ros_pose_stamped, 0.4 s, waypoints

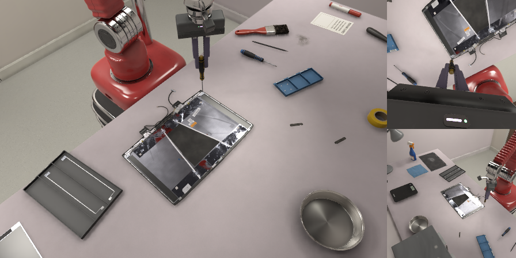R 342 71 142, -3 2 -100, -66 -75 1, 17. Camera 797 -412 720, -43 39 -82, 74 67 -6
pose: {position: {x: 0.3423, y: 0.0713, z: 0.1419}, orientation: {x: -0.935, y: 0.353, z: 0.018, w: 0.002}}
gripper: {position: 0.0170}

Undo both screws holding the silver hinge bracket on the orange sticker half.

pose: {position: {x: 0.3434, y: 0.0719, z: 0.1418}, orientation: {x: -0.733, y: 0.680, z: 0.015, w: 0.007}}
gripper: {position: 0.0082}
